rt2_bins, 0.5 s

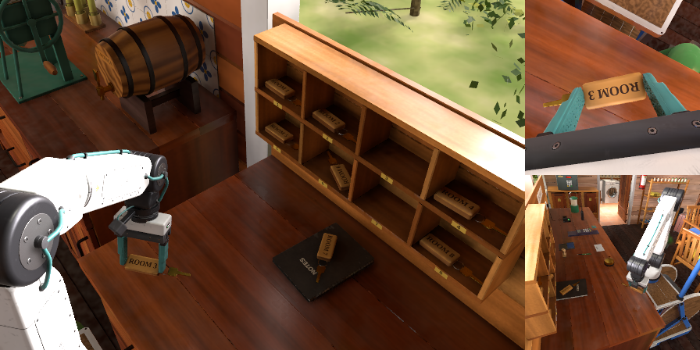R 495 195 115, -28 -17 -94, -63 78 5, 79. Camera 271 -510 1008, 46 57 -68, 77 -63 -1

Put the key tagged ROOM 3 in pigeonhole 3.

0 173 90 157 137 81 184 96
